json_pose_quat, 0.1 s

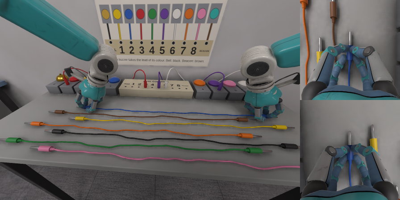R 450 -409 17, -7 -56 -83, -62 67 -40, 13, tips 0 -10 123, 11 0 124, 0 17 121, -17 0 122. L 500 251 17, 4 56 -83, 75 53 40, 13, tips 0 9 123, 11 0 124, 0 -17 122, -16 0 122. Base. Head 0 35. Camera 164 0 278, 82 0 -57, 0 -100 0
{"right": {"position": [0.450, -0.409, 0.017], "rotation": [0.127, 0.307, -0.906, 0.264], "gripper": 0.013, "thumb": [0.000, -0.010, 0.123], "index": [0.011, 0.000, 0.124], "middle": [0.000, 0.017, 0.121], "ring": [-0.017, 0.000, 0.122]}, "left": {"position": [0.500, 0.251, 0.017], "rotation": [0.102, -0.400, -0.868, -0.275], "gripper": 0.013, "thumb": [0.000, 0.009, 0.123], "index": [0.011, 0.000, 0.124], "middle": [0.000, -0.017, 0.122], "ring": [-0.016, 0.000, 0.122]}, "base": [0.000, 0.000, 0.000], "head": [0.001, 0.610]}

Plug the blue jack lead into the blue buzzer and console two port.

{"right": {"position": [0.450, -0.410, 0.020], "rotation": [0.128, 0.308, -0.905, 0.263], "gripper": 0.000, "thumb": [0.000, -0.004, 0.120], "index": [0.002, 0.000, 0.118], "middle": [0.000, 0.012, 0.119], "ring": [-0.011, 0.000, 0.120]}, "left": {"position": [0.500, 0.251, 0.021], "rotation": [0.103, -0.400, -0.869, -0.273], "gripper": 0.000, "thumb": [0.000, 0.005, 0.120], "index": [0.002, 0.000, 0.118], "middle": [0.000, -0.011, 0.119], "ring": [-0.009, 0.000, 0.119]}}
